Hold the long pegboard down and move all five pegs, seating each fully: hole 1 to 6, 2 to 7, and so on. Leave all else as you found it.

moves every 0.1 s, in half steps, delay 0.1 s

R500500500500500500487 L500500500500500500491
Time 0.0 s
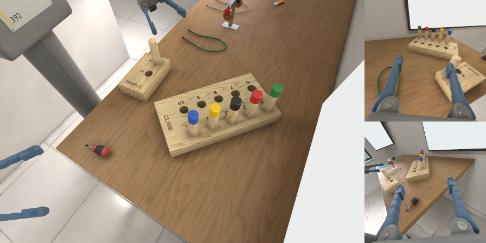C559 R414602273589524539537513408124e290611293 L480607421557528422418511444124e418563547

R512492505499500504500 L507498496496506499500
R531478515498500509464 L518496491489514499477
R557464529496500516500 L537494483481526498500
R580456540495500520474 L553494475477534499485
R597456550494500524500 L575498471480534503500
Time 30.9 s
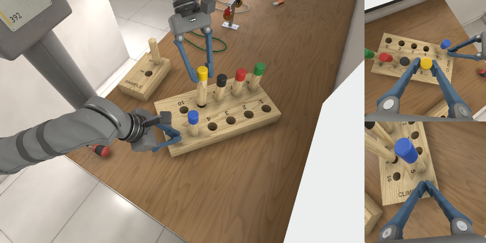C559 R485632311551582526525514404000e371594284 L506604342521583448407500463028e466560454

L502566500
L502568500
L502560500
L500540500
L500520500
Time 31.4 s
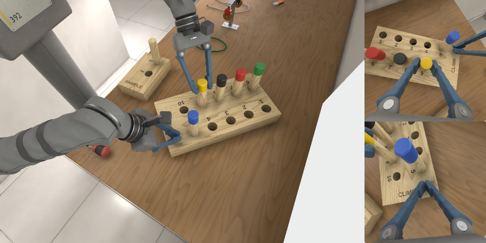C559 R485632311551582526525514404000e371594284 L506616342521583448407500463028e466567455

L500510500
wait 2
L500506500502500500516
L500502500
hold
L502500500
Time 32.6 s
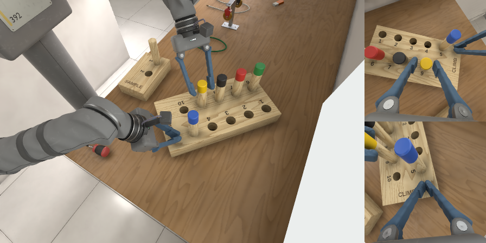C559 R485632311551582526525514404000e371594284 L506615342521583448407500463044e466567455

hold
L504470493
L506440484
L506418468
L501416452500502502500
L483434432502508501500
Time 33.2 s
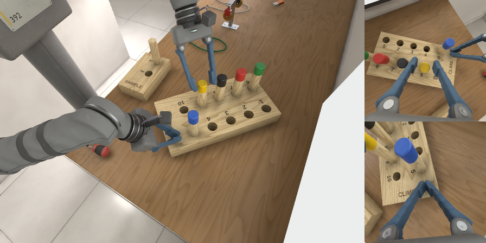C559 R485632311551582526525514404000e371594284 L506604338521583448407500463044e466560450

L465458416502514501500
L448486406502518501500
L446508404502516500500
L462534421502512500500
L483556440
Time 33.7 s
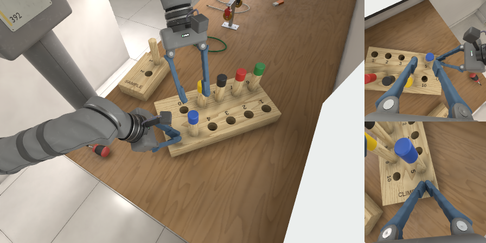C559 R485632311551582526525514404000e371594284 L498601320515584448404500473044e461556432

L501570461
L504572476
L505562486
L503548495
L503530497
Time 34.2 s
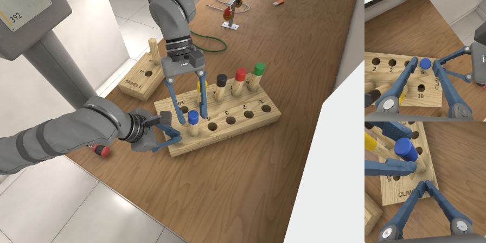C559 R485632311551582526525514404000e371594284 L498614314514584448403500474044e458563426

hold
hold
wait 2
L500502500500500500473
hold
hold
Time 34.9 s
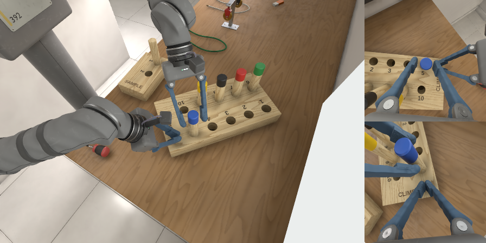C559 R485632311551582526525514404000e371594284 L498616314514584448403500474044e458564426

hold
hold
hold
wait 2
L501482498
L501460498
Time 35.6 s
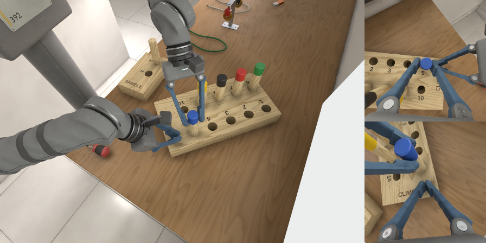C559 R485632311551582526525514404000e371594284 L498615314514584448403500474028e458564426

L501438498
L502426500e501464498
L500428500
L500436502
L494454518
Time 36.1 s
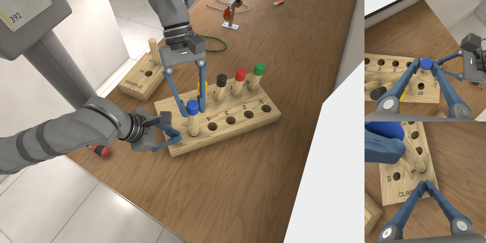C559 R485632311551582526525514404000e371594284 L498603314514584447403500474028e458558426

L489472540
L479490573
L471506598
L466520605500502502500
L469528592
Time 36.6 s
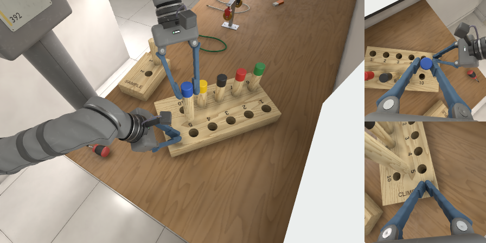C559 R485632311551582526525514404000e371594284 L493599329515583447404501474028e465557444

L480524561
hold
hold
hold
hold
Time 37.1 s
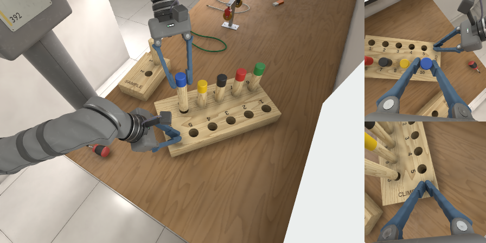C559 R485632311551582526525514404000e371594284 L490602337514584448403500474028e466559452

hold
L500516500
L502534500
L502556500
L502566500
L502568500
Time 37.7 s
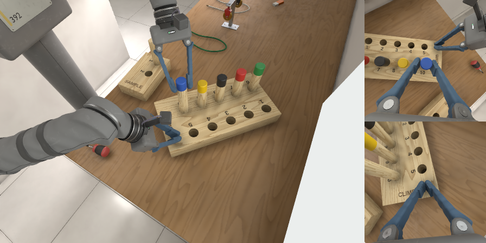C559 R485632311551582526525514404000e371594284 L490609337514584448403500475028e466563452

L502560500
L500540500
hold
L500510500
hold
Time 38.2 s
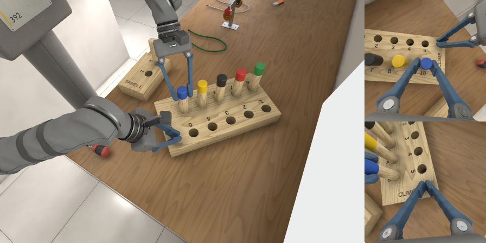C559 R485632311551582526525514404000e371594284 L490616337514584447403500474028e466567453

hold
L500506500502500500516
L500502500
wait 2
L501500498
hold
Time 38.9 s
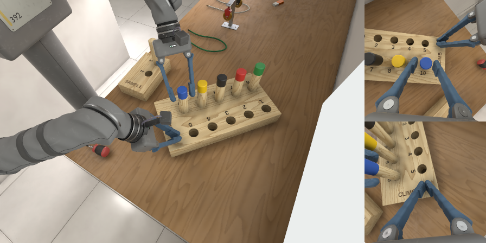C559 R485632311551582526525514404000e371594284 L490616337514584447403500474044e466567453

hold
L502500500
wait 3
R498496500 L500470500
R497466497 L500440500
R492424492 L500420502
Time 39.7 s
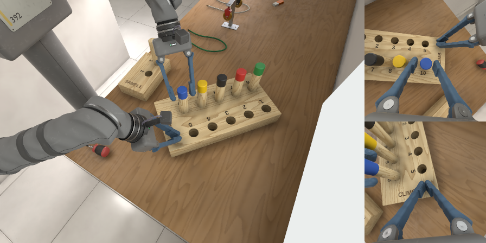C559 R485631310550583526525515404000e371593284 L491612337514584448403500474044e466564453

R486384485500500500540 L500418510500500500540
R472372472500500500540e492440469 L503416530500500500540
R459376459500500500540 L507414552500500500540
R446396447500500500540 L506420577500500502540
R439418437500500500540 L509436597500500502540
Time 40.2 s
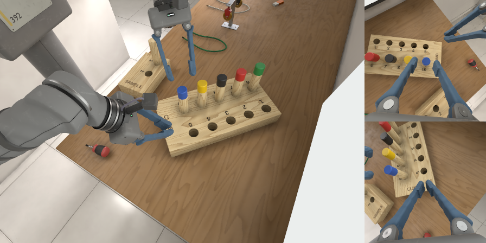C559 R479607304550583525525514404029e368582277 L491594344515584447403501474065e467554459

R442446440500500502540 L509458605500500502525
R450466448500500502540 L511474604
R468484469500500502530 L510486590
R484494483 L507494572
L503498545
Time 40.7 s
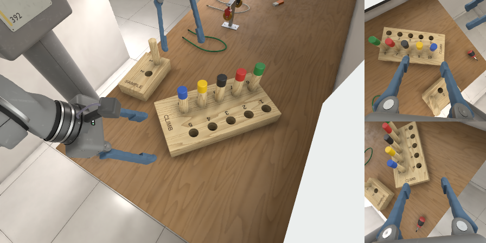C559 R470600295550583525524514404091e360577272 L493588364514584447403500474090e467552478

hold
R500500498
hold
hold
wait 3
L500498500
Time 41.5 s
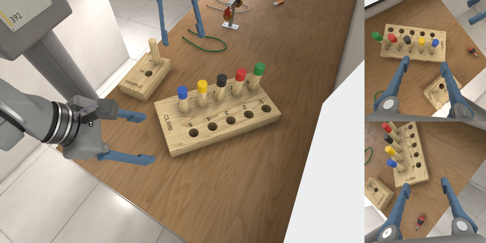C559 R470600294550583525524515404091e360577272 L493588366514584448403500474090e466552480

hold
hold
hold
hold
hold
hold
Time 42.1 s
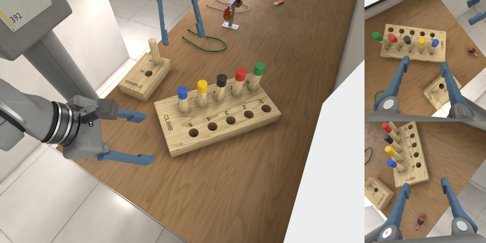C559 R470600294550583525524515404091e360577272 L493588366514584448403500474090e466552480

hold
hold
hold
hold
hold
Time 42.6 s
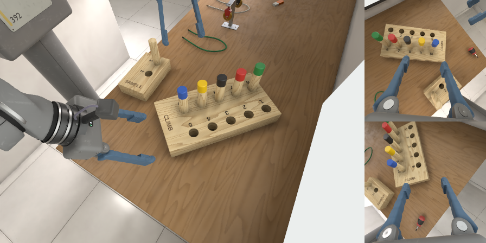C559 R470600294550583525524515404091e360577272 L493588366514584448403500474090e466552480

done
